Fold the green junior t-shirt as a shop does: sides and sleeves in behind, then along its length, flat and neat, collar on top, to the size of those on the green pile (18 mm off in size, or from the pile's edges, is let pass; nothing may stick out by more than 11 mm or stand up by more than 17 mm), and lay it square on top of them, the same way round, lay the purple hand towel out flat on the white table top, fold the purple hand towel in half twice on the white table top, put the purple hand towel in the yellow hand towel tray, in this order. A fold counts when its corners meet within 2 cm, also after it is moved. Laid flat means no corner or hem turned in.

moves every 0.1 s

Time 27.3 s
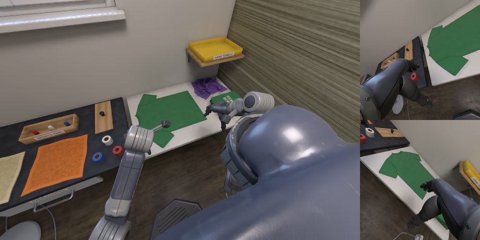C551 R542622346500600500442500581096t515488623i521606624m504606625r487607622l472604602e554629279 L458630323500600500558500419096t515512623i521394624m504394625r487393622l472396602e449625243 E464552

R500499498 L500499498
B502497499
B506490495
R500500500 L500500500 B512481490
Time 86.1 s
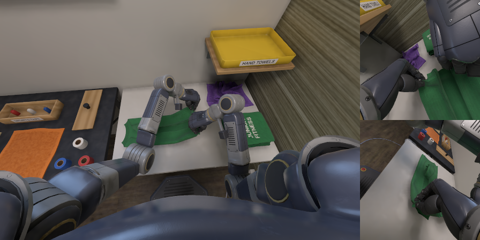C560 R520641319509600501401509507000t513539624i522550625m502551626r488547621l472549609e554629258 L516641354509600501404509472000t514459625i522446627m501447626r487453622l472451609e463617280 E494560

R481480497500500498500 L480479498500500497500
R479481498500500498500 L479480498500500498500
R478481498501500498500 L478481498500500498500
R477483497501500497500e504495525 L477483497500501498500
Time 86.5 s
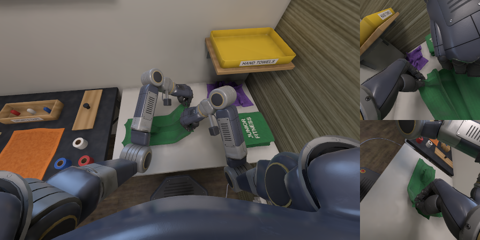C560 R511633318513599502401513507000t513539624i522550625m502551626r488547621l472549609e556628267 L507633353513599501405513472000t514459625i522446627m501447626r487453622l472451609e461617281 E494560

R476484497 L476484497500501498500
R476485498500500498500 L476485498500500497500
R474487497500500498500 L475487498
R473489497500500498500 L473489497500500498500
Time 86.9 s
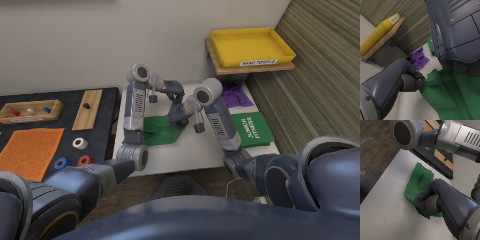C560 R500627318517599502402517507000t513539624i522550625m502551626r488547621l472549609e555625278 L496627352516599502405516473000t514458625i522446627m501447626r487453622l472451609e457617281 E494560

R473490497500500498500 L472490497500500498500
R473491497501500498500 L472491497500500497500
R472493497501500498500 L472493498
R472495497500501498500 L472494497500500498500
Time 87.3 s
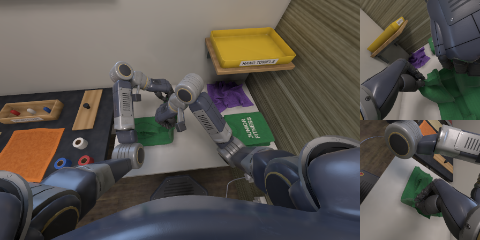C560 R488623317520598502402520507000t513539624i522550625m502551626r488547621l472549609e550621288 L484623352520598502406520473000t514458625i522446627m501447626r487453622l472451609e454617282 E494560

R472496497500500498500 L472496497500500498500
R472498497501500498500 L472498497500500497500
R473500497501500498500 L473500498
R482500498 L482500498500500499500
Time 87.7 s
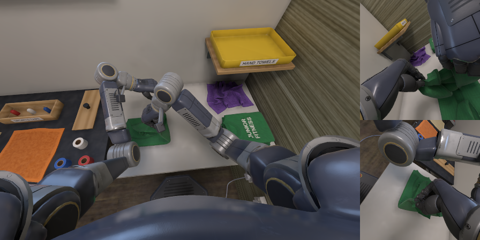C560 R476623316524597503403524507000t513540624i522550625m502551626r488547621l472549609e543617294 L472623351524597502407523473000t514458625i522446627m501447626r487453622l472451609e450618283 E494560

hold
R500499499
hold
hold
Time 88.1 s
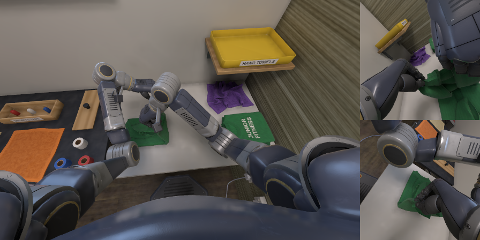C560 R475623316524597503403524507000t513540624i522550625m502551626r488547621l472549609e542616295 L471623351524597502407524473000t514458625i522446627m501447626r487453622l472451609e449617283 E494560

hold
hold
L501500499
R501500499
hold
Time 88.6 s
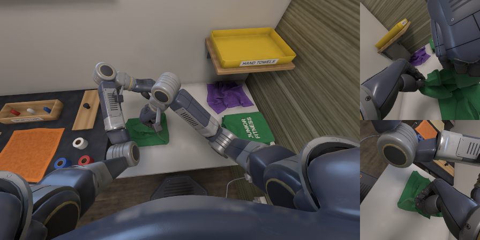C560 R475623316524597503403523507000t513540624i522550625m502551626r488547621l472549609e542616295 L472623351524597502407524473000t514458625i522446627m501447626r487453622l472451609e449617283 E494560

hold
R489501498500500499500 L488501498501500499500
R477504497500500498500 L476503498501500498500
R472506497500500497500 L472506498500500497500
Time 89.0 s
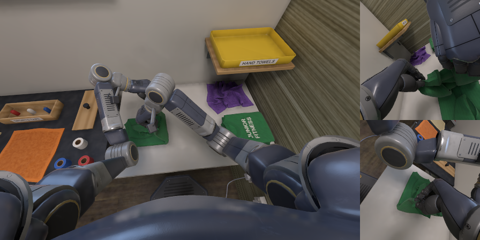C560 R470624316525597503403525507000t513540624i522550625m502551626r488547621l472549609e539615296 L466624351525597503407525473000t514458625i522446627m501447626r487453622l472451609e447618283 E494560

R472507497501500497500 L473507497500500497500
R475509498501500498500 L475509497500500498500
R477510497500500498500 L476510497500500498500
R478512497500500498500 L478512497500500498500
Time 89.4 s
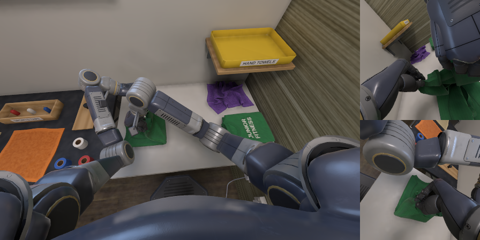C560 R459628315530595503405529507000t513540624i522550625m502551626r488547621l472549609e532611298 L455628350529596503408529473000t514458625i522446627m501447626r487453622l472451609e443618282 E494560

R478514498501500498500 L479514498501500498500
R480515498501501498500 L480515498501500498500
R481516498501501498500 L481516498500500498500
R483518498501500498500 L483518498500500498500
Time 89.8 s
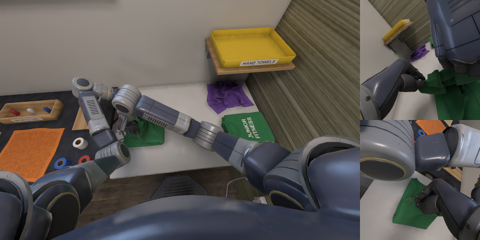C560 R450634315534594503406533508000t513540624i522550626m502551626r488547621l472549609e526609298 L446635349533594503409532473000t514458625i522446627m501447626r487453622l472451609e440618282 E494560

R485520498 L484519498500500498500
R487520498500500499500 L486520498500500498500
R488521498500500498500 L488521499501500498500
R490522498501500498500 L490522499501500498500
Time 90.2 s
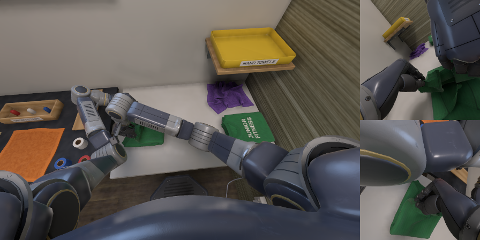C560 R443644314537593503407536508000t513540624i522550626m502551626r488547621l472549609e521607297 L439644349536593503411536474000t514458625i522446627m501447626r487453622l472451609e436618281 E494560

R492523498501500498500 L492523498500499498500
R494524498500500498500 L494523498500499498500
R495524499500500498500 L495524499501500498500
R497525499501500498500 L497525499501500498500
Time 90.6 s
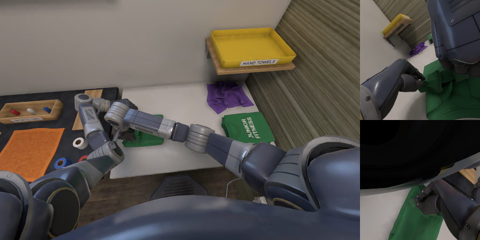C560 R440655314540591504409540508000t513540624i522550626m502551626r488547621l472549609e518607295 L436655349540592504412540473000t514458625i522446627m501447626r487453622l472451609e434617281 E494560

R499524499501500498500 L499523499501500498500
R501515499 L500514499500500499500
hold
hold
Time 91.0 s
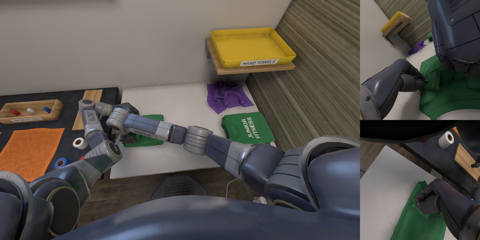C560 R439661314542591504409542508000t513540624i522550626m502551626r488547621l472549609e517607294 L436662349542591504413542473000t514458625i522446627m501447626r487453622l472451609e432617282 E494560

hold
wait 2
L502499499
hold
hold
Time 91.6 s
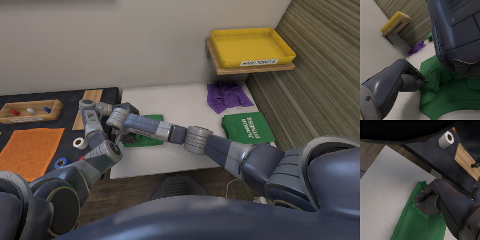C560 R439661314542591504409542508000t513540624i522550626m502551626r488547621l472549609e517607294 L436661349542591504413541473000t514458625i522446627m501447626r487453622l472451609e432617281 E494560

hold
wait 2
R503492499500500503500 L504491499500500501500
R506484498499500507500 L507481499500500502500
R510479499499500510500 L510476499500500504500e512503500
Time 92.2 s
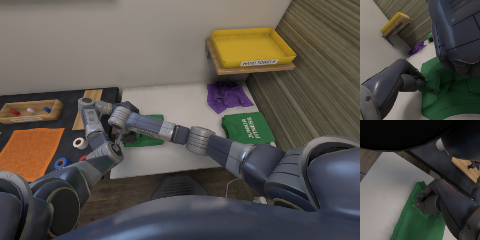C560 R440658314537593504407537508000t513540624i522550626m502551626r488547621l472549609e521609294 L437658349540591504412540473000t514458625i522446627m501447626r487453622l472451609e434618281 E494560

R512477499499500511500 L513474499500500504500
R515475499499500512500 L516473499499500504500
R517474499498500512500 L517472499499500505500
R520472500499500509500 L521471500500500505500
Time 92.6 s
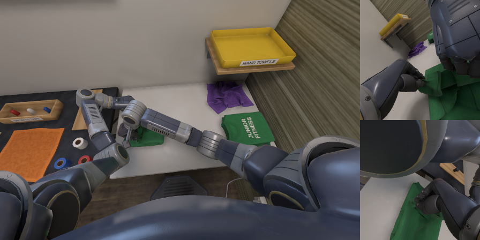C560 R445648313520598502402520507000t513540624i522550626m502551626r488547621l472549609e531616292 L443646349534594503410533473000t514458625i522446627m501447626r487453622l472451609e439619280 E494560

R524471500499500505500 L526470501500500505500
R530471501499500503500e518504501 L531472501499500506500
R535472502500500503500 L535475502499500506500
R538477502500500503500 L538480502499500506500
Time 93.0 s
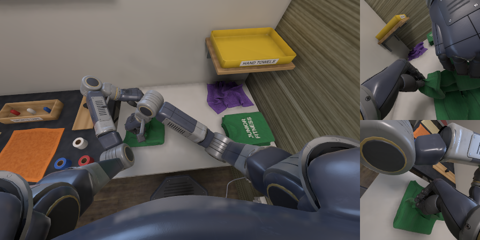C560 R458635314513599502401512507000t513540624i522550626m502551626r488547621l472549609e540619290 L455634350525597502407525473000t514458625i522446627m501447626r487453622l472451609e445619280 E494560

R540482502499500502500 L540483502499500506500
R541486502499500502500 L541487502500500505500
R542489503499500503500 L541490502500500505500
R541494502 L540494502500500505500
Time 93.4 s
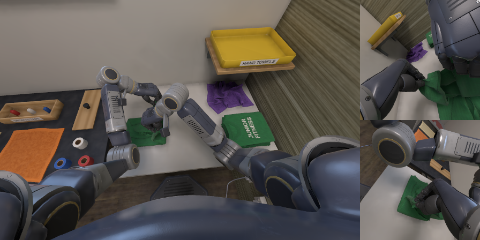C560 R475628316508600501401507507000t513540624i522550626m502551626r488547621l472549609e548623284 L473628351516599501405516473000t514458625i522446627m501447626r487453622l472451609e450619281 E494560

R540498502500500502500 L539498502500500505500
R537502502500500502500 L536502501500500505500
R534504502500500502500 L533504501500500504500
R531506501 L530506501500500503500
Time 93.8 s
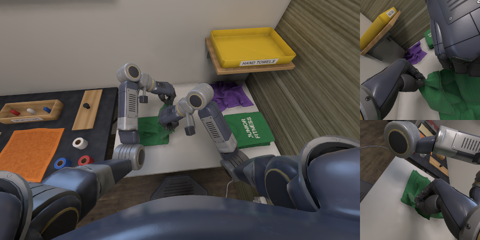C560 R491629317504600501400504507000t513540624i522550626m502551626r488547621l472549609e554626275 L488629352509600501404509473000t514458625i522446627m501447626r487453622l472451609e455618282 E494560

R527508501499500501500 L527507500500500503500
R524508501499500501500 L524507500500500503500
R520507501500500501500 L519507501500500503500
R511504500 L511504500
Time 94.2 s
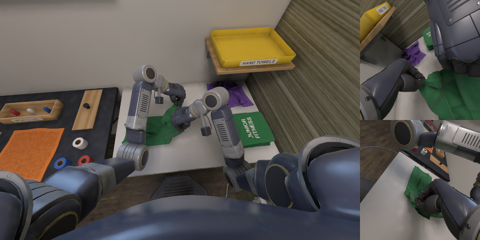C560 R502632318502600500400502507000t513540624i522550626m502551626r488547621l472549609e555628267 L499632353504600500404504473000t514458625i522446627m501447626r487453622l472451609e458617282 E494560

R503501499
hold
hold
hold
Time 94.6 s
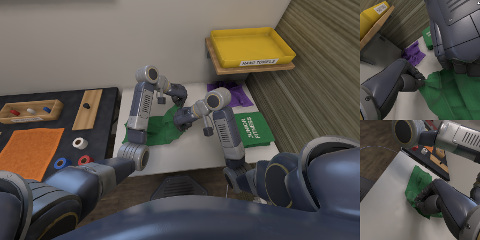C560 R503633318502600500400502507000t513540624i522550626m502551626r488547621l472549609e555628266 L500633353504600500404504473000t514458625i522446627m501447626r487453622l472451609e458617282 E494560

hold
L498499499
hold
hold
